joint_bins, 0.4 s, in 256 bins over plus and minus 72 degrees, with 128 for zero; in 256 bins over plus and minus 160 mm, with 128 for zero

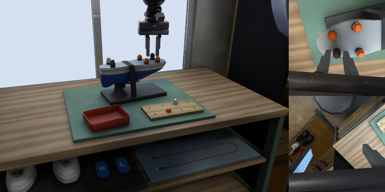R joints 154 14 -113 125 -46 47 -153, 307 5 380, 0 0 -100, 0 100 0, 110. L joints -55 116 31 88 -64 15 134, 465 477 169, 0 0 -100, -42 91 0, 26. Torso joints 799. Base. Camera -504 235 406, 89 25 -39, 28 -96 1

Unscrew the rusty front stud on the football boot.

128 128 128 128 128 128 128 255 134 133 116 129 135 133 97 60 129 128 128 128
